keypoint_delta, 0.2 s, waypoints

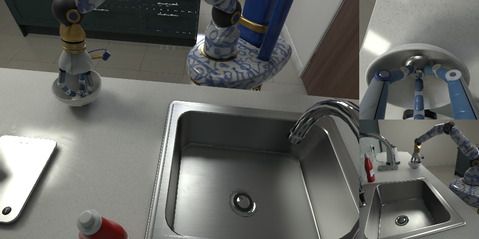R -306 507 533, -17 98 -11, 7 -10 -99, 25, tips 0 -20 146, 18 11 146, -18 10 146. Camera 1454, 2 77 64, 100 -3 0

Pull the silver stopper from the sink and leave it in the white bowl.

R503480502500500496500501505t500501500i500500500m500501499
